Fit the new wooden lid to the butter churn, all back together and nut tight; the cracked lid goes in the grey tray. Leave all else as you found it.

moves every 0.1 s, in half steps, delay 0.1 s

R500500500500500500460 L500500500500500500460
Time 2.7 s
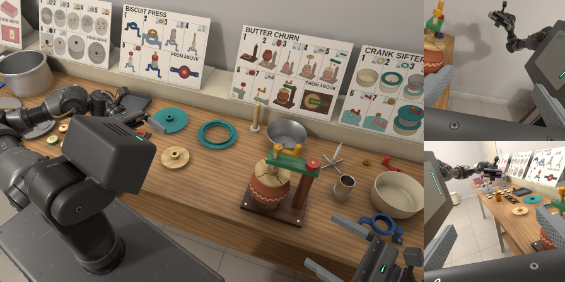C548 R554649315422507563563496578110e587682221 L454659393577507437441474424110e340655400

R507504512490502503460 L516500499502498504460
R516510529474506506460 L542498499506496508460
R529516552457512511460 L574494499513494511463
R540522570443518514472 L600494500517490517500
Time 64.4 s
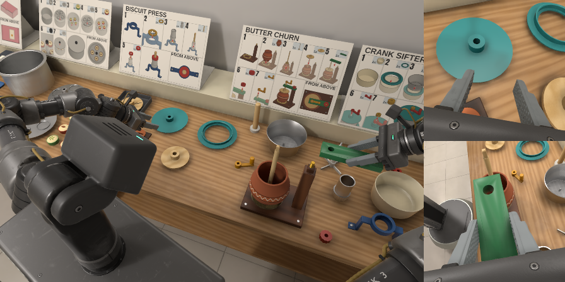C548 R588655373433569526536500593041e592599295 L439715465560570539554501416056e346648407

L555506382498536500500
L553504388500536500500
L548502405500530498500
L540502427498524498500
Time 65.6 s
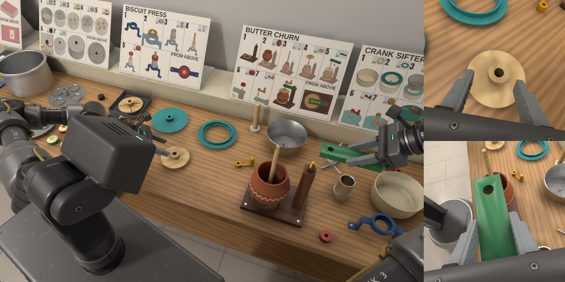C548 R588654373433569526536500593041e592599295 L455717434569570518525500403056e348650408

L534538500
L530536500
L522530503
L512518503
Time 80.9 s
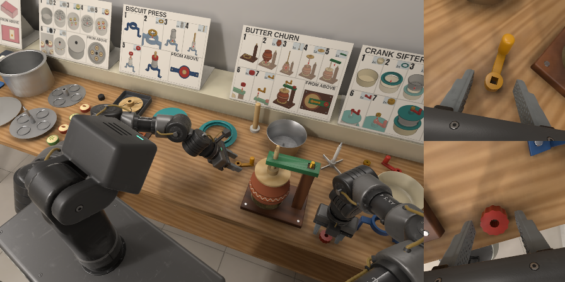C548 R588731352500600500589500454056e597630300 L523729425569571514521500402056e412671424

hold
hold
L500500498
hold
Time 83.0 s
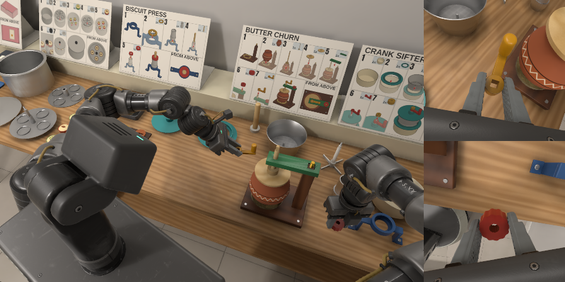C548 R589701350500600501598500518036e596608294 L521695415571571501502500400023e413651429

R489398521498424500500e464424508 L486380441498524502500e506414508
R484402531498424500500e457426519 L486380441500524502500e506414504
R477406542500422500500e450430527 L486380439500524500500e506416502
R471412550500422500500 L487390445500522500500
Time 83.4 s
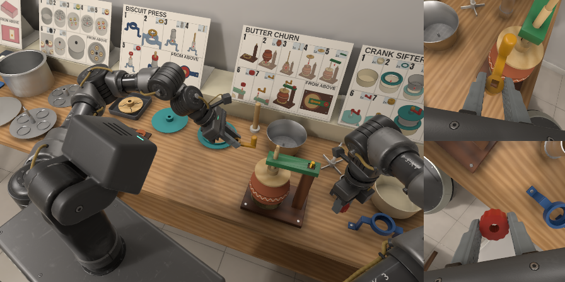C548 R587684355500600500580500560036e591597295 L519674405569571491488500401023e414638430

R468418560500420500500 L489408455500520500500
R464426568500422500500 L492436470498514500500
R459440575500424500500 L497468486
R460460573500428500500
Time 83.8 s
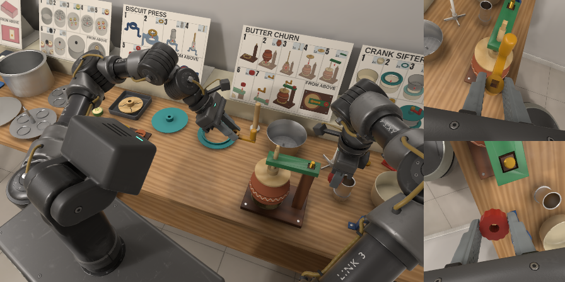C548 R581668367500600500538500592036e579586304 L516658397568571483477499403023e415626430

R468488560500440500500
R478506539502458500500
R491510519502480500500
R498504504
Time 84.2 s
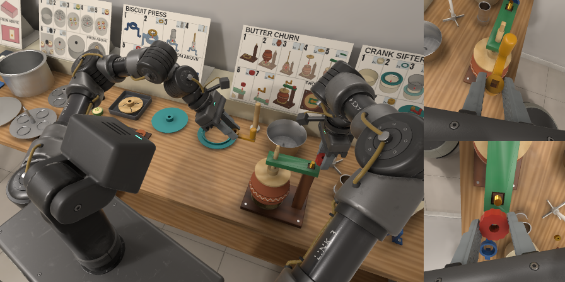C548 R575666378500600500502500600036e568584314 L516658397568571483477499403023e415626429

hold
hold
R484504507
R473508512
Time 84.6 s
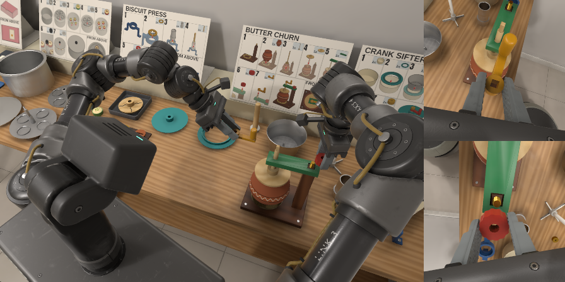C548 R575666378500600500502500600036e568584315 L516658397568571483477499403023e415626429

R473514510
R482518505
R492522502500500500500
R498522500
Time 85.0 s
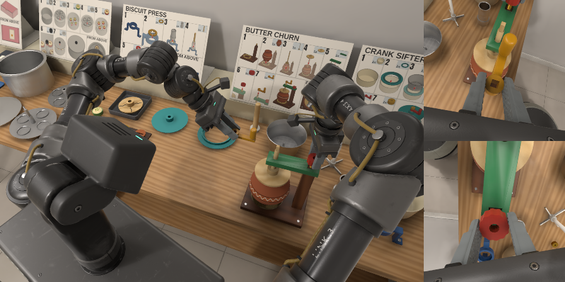C548 R570670380500600500502500600036e567586317 L516658397568571483477499403023e415626429

R500518500
R500514500
R500508500
hold
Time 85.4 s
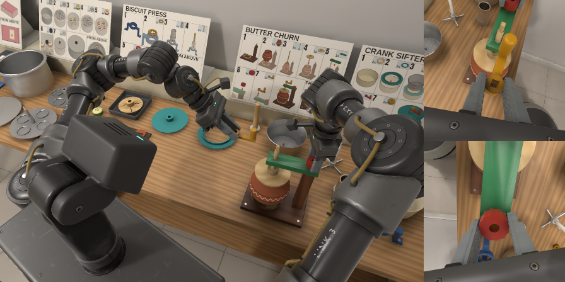C548 R571673380500600500502500600036e568587318 L517658397568571483477499403023e415626429

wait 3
R500504500500506500500
R500504500500544500500
R500504500500586500500
R500504500500612500500 L500500500
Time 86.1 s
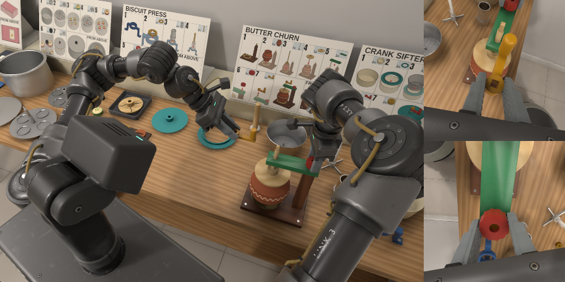C548 R571673380500600500511500599036e569588318 L516658397568571483477499403023e415626429

R500504500500618500500
R500504500500620500500e504510506
R500504500500620500500
R500504500500620500500e498500504
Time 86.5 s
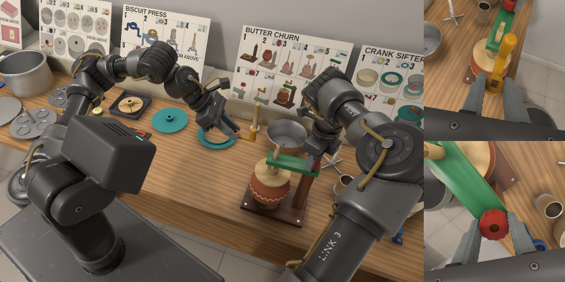C548 R571673380500600500578500563036e571592318 L516658397568571483477499403023e415626429

R500504500498620500500e498502502
R500504500500618500500e500502502
R500504500500620500500e500500500
R500504500500618500500e500502502
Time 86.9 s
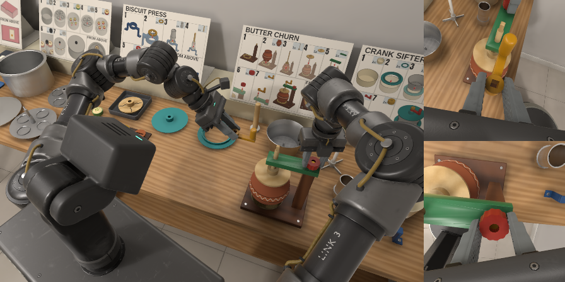C548 R570673380500600500599500487036e571592318 L516658397568571483477499403023e415626429

R500504500500620500500e500502500
R500504500500620502500e502502500
R500504500500620502500e502502500
R500504500500618500500e502500500
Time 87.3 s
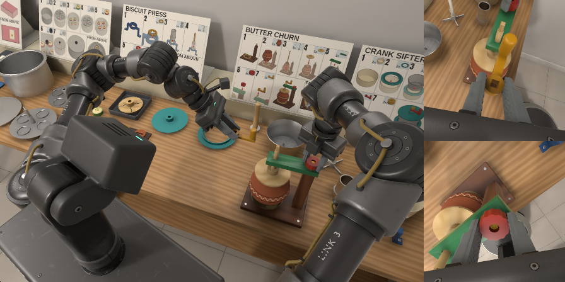C548 R570673380500600500559500420036e571592318 L516658397568571483477499403023e415626429

R500504500500618500500e504504500
R500504500500620502500e504502500
R500504500500620502500e502502498
R500504500500618500500e504504498
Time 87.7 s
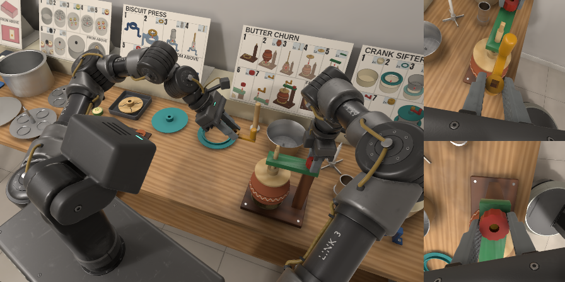C548 R570673380500600500473500404036e571592318 L516658397568571483477499403023e415626430

R500504500500618500500e502502498
R500504500500620500500e504502498
R500504500500618500500e502500498
R500504498500620500500e502500498
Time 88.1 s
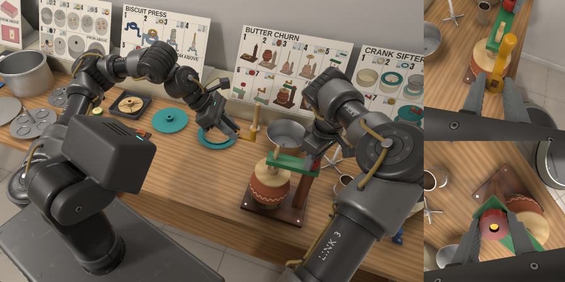C548 R570673380500600500417500444036e571592318 L516658397568571483477499403023e415626430

R500504498500620500500e502502500
R500504498500620500500e504504500
R500504498500612500500e504504500
R500504498500576500500
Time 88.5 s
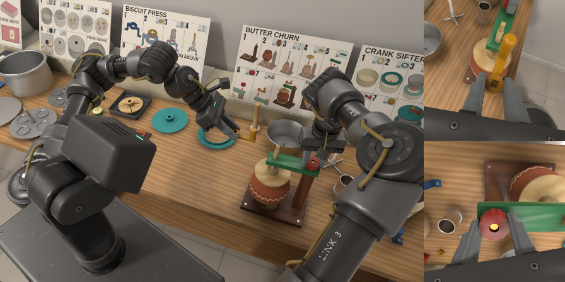C548 R570673380500600500402500520036e571592318 L516658397568571483477499403023e415626430

hold
hold
hold
R500500500
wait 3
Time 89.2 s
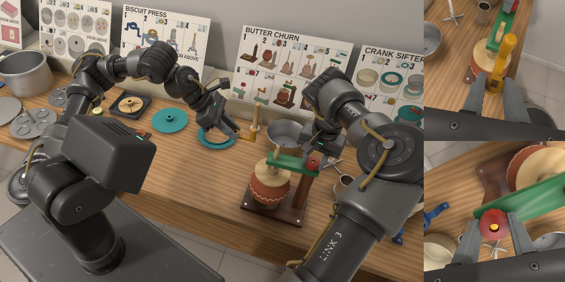C548 R571673380500600500414500551036e571592318 L516658397568571483477499403023e415626430

R500500500500500500511
hold
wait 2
R500500498500498500500
R500500498500462500500
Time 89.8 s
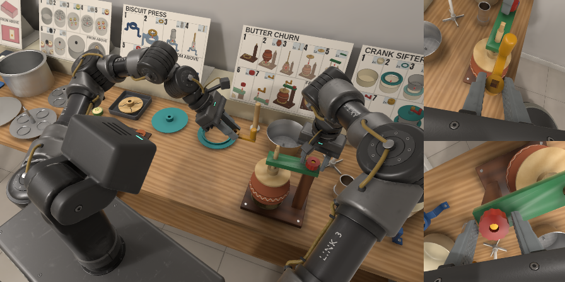C548 R570673380500600500414500551047e572592318 L516658397568571483477499403023e415626429

R500502498500418500500
R500502500500386500500
R500502500500380500500
R498498500500380500500
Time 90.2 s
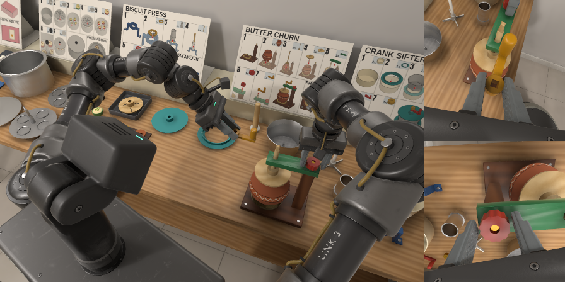C548 R571673380500600500400500497047e570590318 L516658397568571483477499403023e415626429

R498498500500378500500e494492498
R500500498500378500500
R502500500502378500500e500498500
R502500500502378500500e502502500
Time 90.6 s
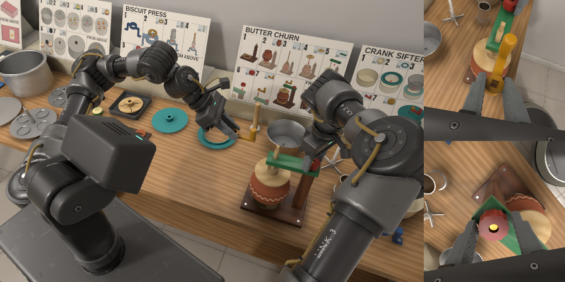C548 R570673380499600500427499432047e569588318 L516658397568571483477499403023e415626430

R500500500500378500500
R500500498500378500500e498500502
R498498500500376500500e502504502
R498500500500376500500
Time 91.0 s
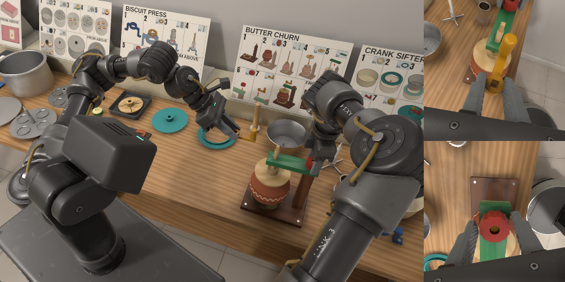C548 R570673380499600500512500401047e569588318 L516658397568571483477499403023e415626429

R500500500500378500500e498500500
R500500498500378500500e502502500
R500500498500378500500
R502500500502376500500e500498500
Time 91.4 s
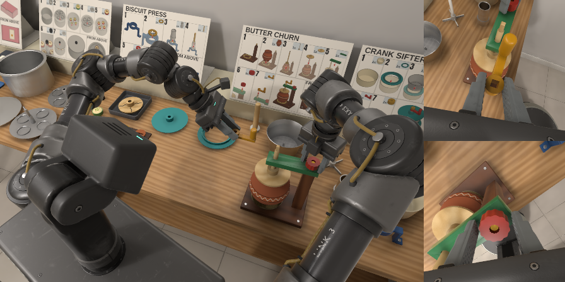C548 R570673380500600499575500434047e568588318 L516658397568571483477499403023e415626430

R500498500500376500500e502504500
R500500500500378500500
R500500500500376500500e500500500
R500500500500378500500e502502500
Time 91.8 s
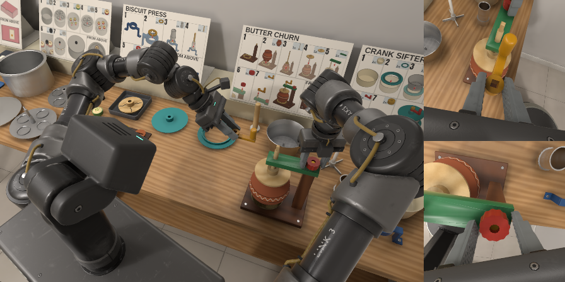C548 R570673380500600499599500512047e568588318 L516658397568571483477499403023e415626429

R500500500500378500500
R500500500500378500500e500498498
R500498500500380500500e506506500
R500500500500414500500
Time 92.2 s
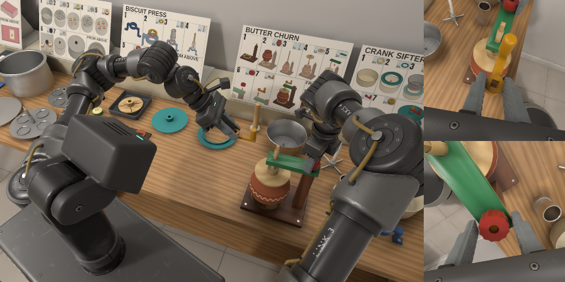C548 R570673380501600500549500587047e568588318 L516658397568571483477499403023e415626430

R500500500500460500500
hold
hold
R500498500500500500460
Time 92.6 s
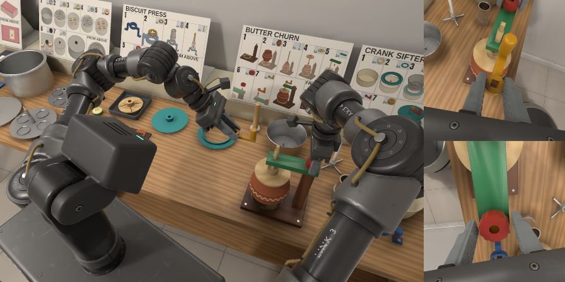C548 R570673380501600500523500597047e569588318 L516658397568571483477499403023e415626430

R500500500500500500460
R500500500500500500460
R500500500500500500462
R500500500500504500500
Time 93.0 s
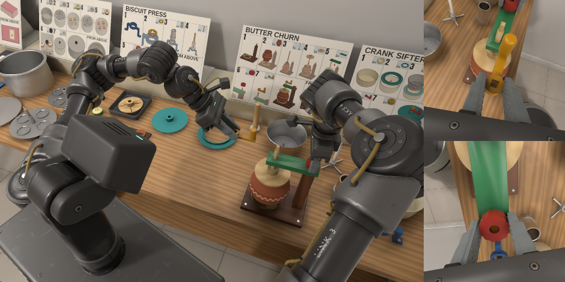C548 R570673380501600500523500597036e568588318 L516658397568571483477499403023e415626430

R500500500500538500500
R500500500500582500500
R500500500500612500500
R500500500500622500500e510516501
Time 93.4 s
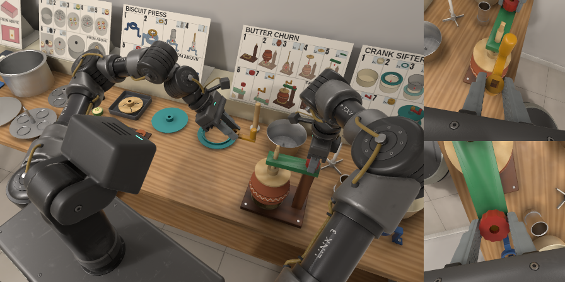C548 R570673380501600500555500584036e570591319 L516658397568571483477499403023e415626430

R500500500500624500500e506508500
R500500500500622500500e502504500
R500500500500622500500e502502498
R500500500500624500500e502502498
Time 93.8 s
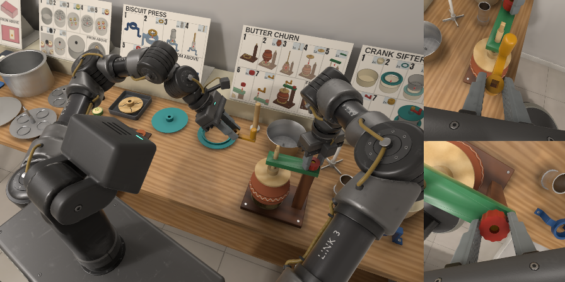C548 R570673380500600499597500526036e571592319 L516658397568571483477499403023e415626430

R500500500500622500500e502500498
R500500500500622500500e502500498
R500500500500622500500e502502498
R500500500500622500500e502500498
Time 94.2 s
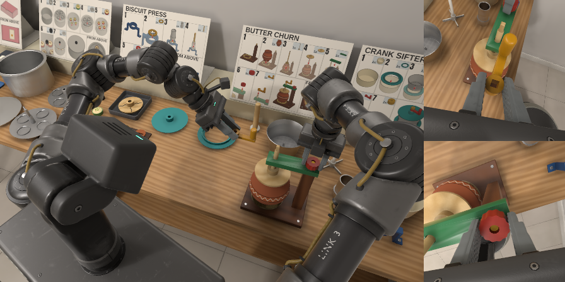C548 R570673380500600499583500445036e571592319 L516658397568571483477499403023e415626430

R500500500500622500500e502500498
R500500500500622500500e502498498
R500500500500622500500e500498498
R500500500500624500500e502500498
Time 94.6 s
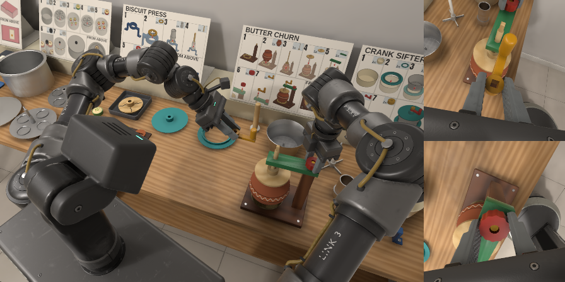C548 R570674380499600500516500401036e571592318 L516658397568571483477499403023e415626430

R500500500500622500500e500498498
R500500500500622500500e502500500
R500500500500622500500e502502500
R500500500500622500500e500500500
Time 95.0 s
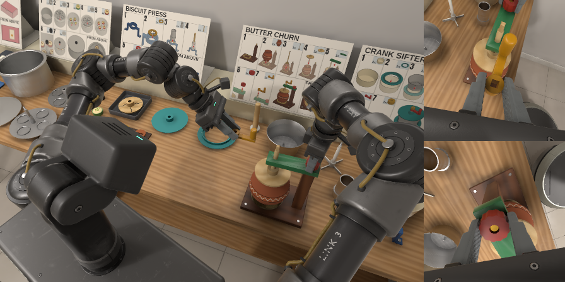C548 R570674380499600500429500429036e572592318 L516658397568571483477499403023e415626430

R500500500500622500500e500502500
R500500500500624500500e498500502
R500500500500624500500e500502502
R500500500500620500500e500500502
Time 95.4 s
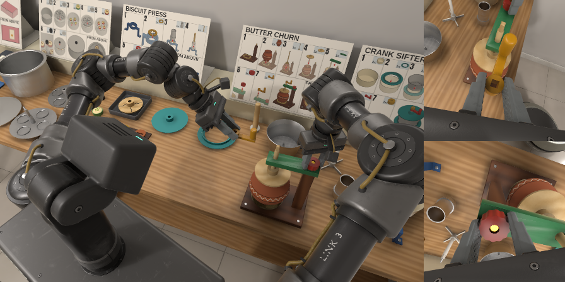C548 R570674380500600501400500495036e572592318 L516658397568571483477499403023e415626429

R500500500500584500500
R500500500500540500500
hold
hold
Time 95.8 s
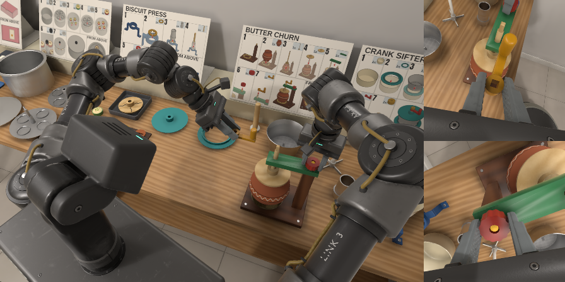C548 R570674380500600501414500551036e572593318 L516658397568571483477499403023e415626429

R500500500500500500510
hold
hold
hold
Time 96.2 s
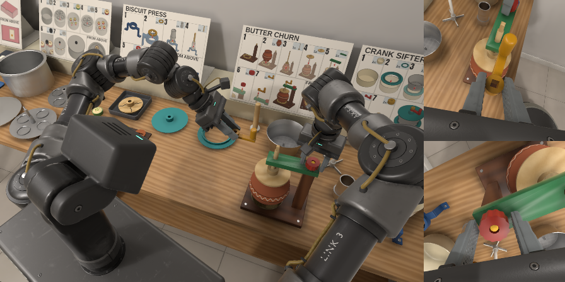C548 R570674380500600501414500551046e572593318 L516658397568571483477499403023e415626430

R500500500500496500500
R500500500500462500500
R500500500500418500500e488482499
R500500498500388500500
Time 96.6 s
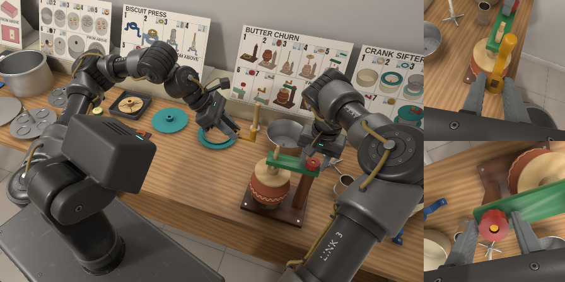C548 R571674380500600501407500537046e572593318 L516658397568571483477499403023e415626430

R500498498500378500500
R498498498500376500500e490488499
R500500500500376500500e494496502
R500500500500376500500e500502502
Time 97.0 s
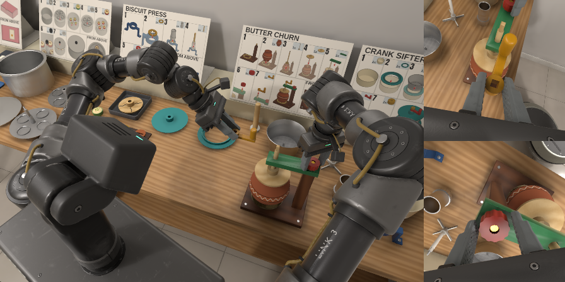C548 R570674380499600500414500448046e569589318 L516658397568571483477499403023e415626429

R500500500500378500500
R500500500500378500500e500500500
R500498500500378500500
R500498500500378500500e500502500
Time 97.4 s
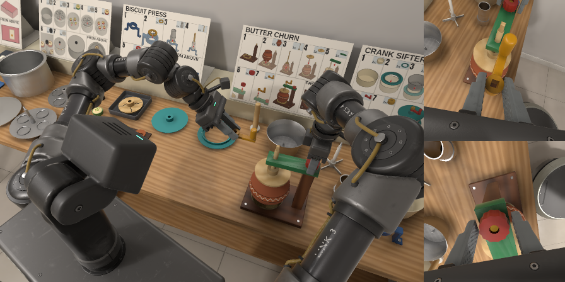C548 R570674380499600500471500404046e569588318 L516658397568571483477499403023e415626430

R500500500500378500500e502504500
R500500500500376500500
R500500500502378500500e500498498
R500500498502376500500e504502498
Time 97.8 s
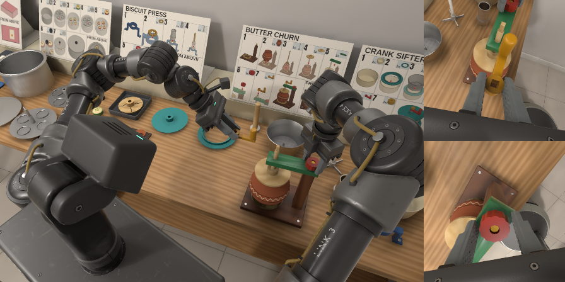C548 R571674380500600499551500414046e568588318 L517658397568571483477499403023e415626430

R500500498500376500500
R502500500500378500500e498500502
R500500500500378500500e502504502
R498500500500378500500e502502500
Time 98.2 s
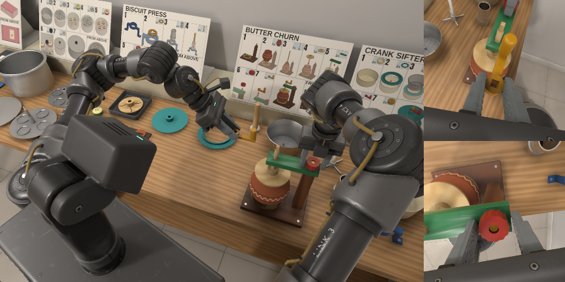C548 R571674380500600499598500481046e568588318 L516658397568571483477499403023e415626429

R500498500500378500500e498498500
R500498500500378500500e502502500
R500500500500376500500
R500500500500378500500e502500498
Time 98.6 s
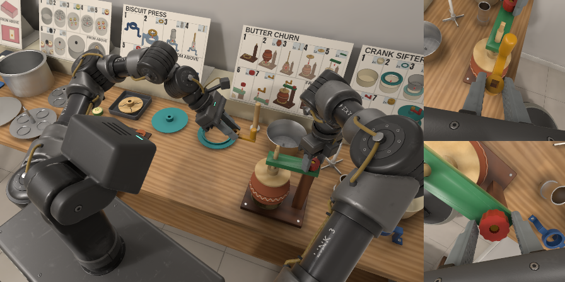C548 R570674380500600500580500560046e568588318 L516658397568571483477499403023e415626430

R500500498500380500500e504504498
R500500500500414500500
R500500500500458500500
hold
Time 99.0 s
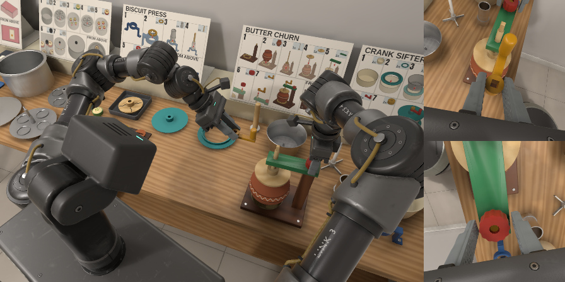C548 R571674380501600500523500597046e568588318 L517658397568571483477499403023e415626429

hold
hold
R500500500500502500460
R500500500500500500460
R500500500500500500460
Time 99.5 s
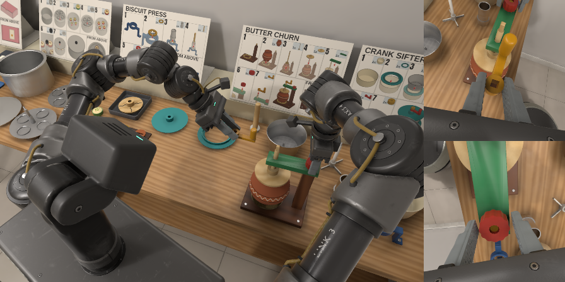C548 R570674380501600500523500597046e568588318 L516658397568571483477499403023e415626429

R500500500500500500490
R500500500500518500490
R500500500500560500490
R500500500500598500500
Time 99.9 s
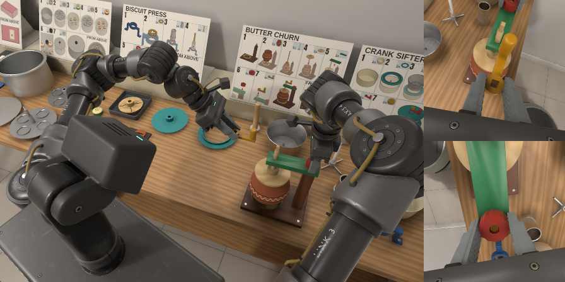C548 R570674380501600500531500595036e569589318 L516658397568571483477499403023e415626429

R500500500500618500500
R500500500500624500500e510514501
R500500500500624500500e502502500
R500500500500622500500
